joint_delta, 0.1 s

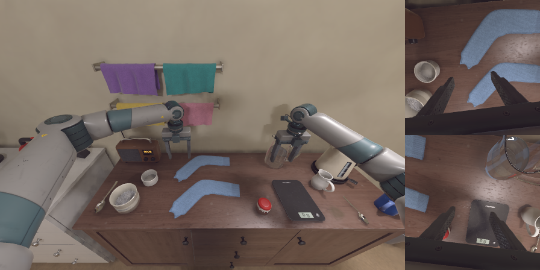R joints 68 52 -58 91 76 -104 33, 639 -406 301, 1 0 -100, 1 -100 0, 83. L joints 90 26 -92 88 -90 88 -115, 664 119 301, 0 0 -100, 6 -100 0, 88. Torso joints 752. Base. Head 0 35. Camera 144 -2 802, 82 0 -58, 0 -100 0

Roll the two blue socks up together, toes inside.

R497456492485474515527478 L488498495490490490562478 B500500500 E499500
